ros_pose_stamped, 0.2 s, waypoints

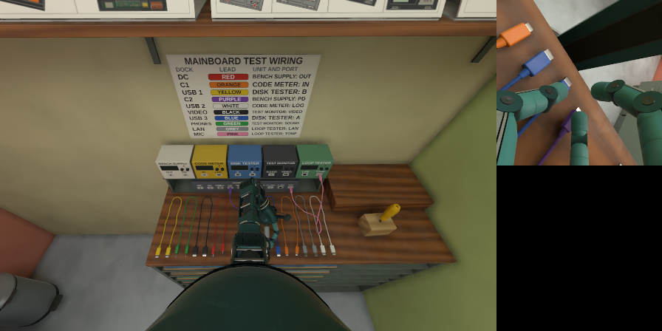R 362 -69 40, -78 -1 -63, -32 86 39, 29, tips 0 -22 153, 20 11 153, -20 12 153. Base. Head 0 50. Camera 107 0 837, 64 0 -77, 0 -100 0
pose: {position: {x: 0.3623, y: -0.0691, z: 0.0404}, orientation: {x: 0.236, y: -0.871, z: -0.108, w: 0.418}}
gripper: {position: 0.0290}
thumb: {thumb_x: 0.0000, thumb_y: -0.0224, thumb_z: 0.1526}
index: {index_x: 0.0198, index_y: 0.0114, index_z: 0.1528}
middle: {middle_x: -0.0200, middle_y: 0.0116, middle_z: 0.1527}
base: {forward: 0.0000, left: 0.0000, turn_left: 0.000}
head: {pan: 0.001, tilt: 0.873}

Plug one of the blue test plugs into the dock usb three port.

pose: {position: {x: 0.3655, y: -0.0802, z: 0.0224}, orientation: {x: 0.237, y: -0.871, z: -0.108, w: 0.418}}
gripper: {position: 0.0288}
thumb: {thumb_x: 0.0000, thumb_y: -0.0222, thumb_z: 0.1525}
index: {index_x: 0.0199, index_y: 0.0116, index_z: 0.1527}
middle: {middle_x: -0.0197, middle_y: 0.0116, middle_z: 0.1524}
base: {forward: 0.0002, left: 0.0000, turn_left: 0.001}
head: {pan: -0.004, tilt: 0.859}
